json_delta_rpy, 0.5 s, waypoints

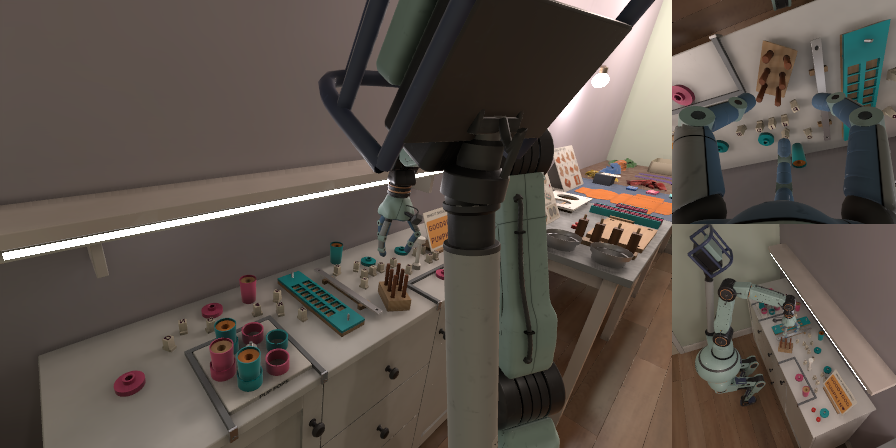R 382 -164 172, 1 1 -100, 72 69 1, 72, tips 0 -44 146, 38 22 147, -38 22 147. Base. Camera -148 510 573, 70 -61 -38, -64 -76 5

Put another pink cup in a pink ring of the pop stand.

{"arm": {"position": {"x": -25.4, "y": -193.0, "z": -13.6}, "rotation": {"roll": -0.7, "pitch": 0.3, "yaw": 0.0}, "thumb": {"thumb_x": 0.0, "thumb_y": -0.1, "thumb_z": 0.0}, "index": {"index_x": 0.7, "index_y": 0.2, "index_z": 0.0}, "middle": {"middle_x": -1.1, "middle_y": -0.2, "middle_z": -0.2}}, "base": {"forward": 0.0, "left": 0.3, "turn_left": 0.0}}
